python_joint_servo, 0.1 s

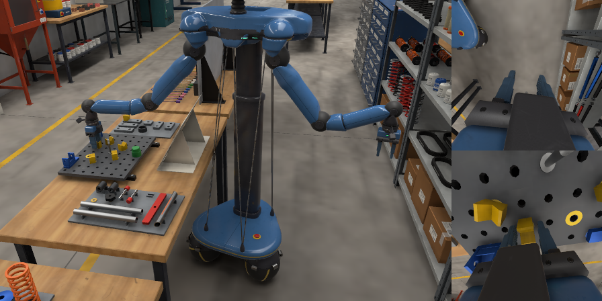R joints 60 37 58 0 -96 -164, 361 -705 57, 0 1 -100, 97 25 0, 45. L joints 95 32 83 0 -114 85, 37 745 147, 0 1 -100, 0 100 1, 47. Torso joints 694. Base. Camera 1751 736 1028, -79 -37 -48, -42 91 -2
right.servo_j([1.051, 0.642, 1.017, 0.003, -1.668, -2.869])
right.gripper.move(0.045)
left.servo_j([1.650, 0.562, 1.444, -0.002, -1.992, 1.487])
left.gripper.move(0.047)
torso.move(0.694)
base.move(0.000, 0.000, 0.000)

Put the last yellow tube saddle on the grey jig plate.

right.servo_j([1.052, 0.638, 1.071, 0.003, -1.719, -2.870])
left.servo_j([1.651, 0.563, 1.443, -0.002, -1.992, 1.486])
